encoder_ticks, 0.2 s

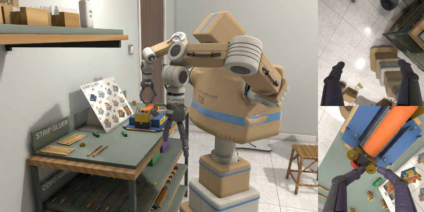R joints 29 131 -53 109 -60 28 94, 137 -625 947, 0 0 -100, 100 -9 0, 27, tips 0 -21 145, 0 22 146. L joints 125 27 -106 101 -84 29 -109, 391 219 995, 0 0 -100, 0 -100 0, 126, tips 0 75 146, 0 -74 147. Torso joints 443. Base. Camera 814 1007 1354, -41 -88 -24, -91 42 -1
2374,3542,1445,3286,1371,2367,3118,27,0,-21,145,0,22,146,3472,2350,838,3193,1094,2373,813,126,0,75,146,0,-74,147,443,0,0,2048

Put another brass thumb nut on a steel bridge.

2340,3561,1437,3290,1419,2382,2802,27,0,-22,145,0,21,146,3472,2350,838,3193,1094,2373,813,126,0,75,146,0,-74,147,443,0,0,2048
